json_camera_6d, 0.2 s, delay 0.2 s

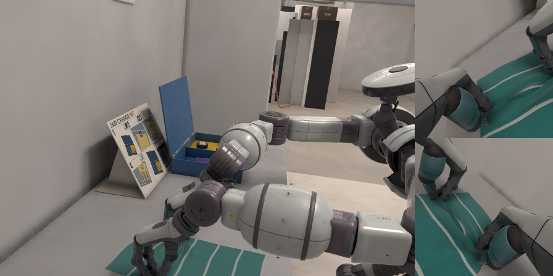R -77 280 1101, -9 96 27, -99 -5 -14, 0, tips 21 43 154, 35 63 155, 9 64 155. L -128 329 918, -9 96 28, 97 15 -20, 1, tips 21 -44 154, 34 -65 155, 9 -66 155. Base. Camera 598, 8 -96 -27
{"right": {"position": [-0.077, 0.280, 1.101], "rotation": [0.121, 0.282, -0.952, -0.988, -0.053, -0.142], "gripper": 0.000, "thumb": [0.021, 0.043, 0.154], "index": [0.035, 0.063, 0.155], "middle": [0.009, 0.064, 0.155]}, "left": {"position": [-0.128, 0.329, 0.918], "rotation": [0.237, -0.249, 0.939, 0.967, 0.153, -0.203], "gripper": 0.001, "thumb": [0.021, -0.044, 0.154], "index": [0.034, -0.065, 0.155], "middle": [0.009, -0.066, 0.155]}, "base": [0.000, 0.000, 0.000]}

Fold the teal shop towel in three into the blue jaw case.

{"right": {"position": [-0.076, 0.255, 1.094], "rotation": [0.121, 0.284, -0.951, -0.988, -0.056, -0.142], "gripper": 0.000, "thumb": [0.023, 0.062, 0.149], "index": [0.032, 0.055, 0.152], "middle": [0.008, 0.056, 0.151]}, "left": {"position": [-0.127, 0.303, 0.910], "rotation": [0.237, -0.249, 0.939, 0.967, 0.155, -0.203], "gripper": 0.000, "thumb": [0.021, -0.053, 0.153], "index": [0.033, -0.059, 0.154], "middle": [0.009, -0.061, 0.155]}, "base": [0.000, 0.000, 0.000]}
